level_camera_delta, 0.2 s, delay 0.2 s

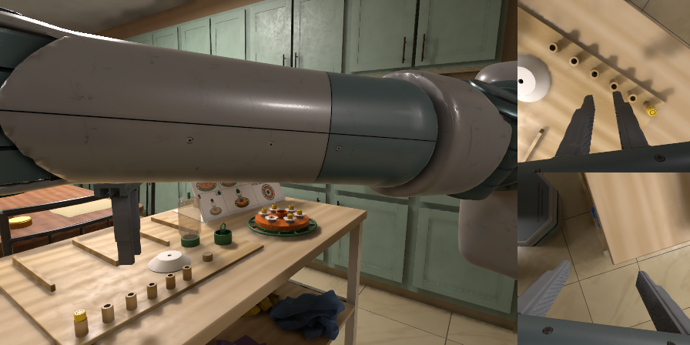R 423 146 1096, -21 97 -11, -46 0 89, 97. L -227 231 519, 1 100 1, 9 1 -100, 28. Base. Camera 1154, 0 17 99, 100 0 0

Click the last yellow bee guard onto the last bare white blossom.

R500500500500500500500 L453523420499504501500 B500500500
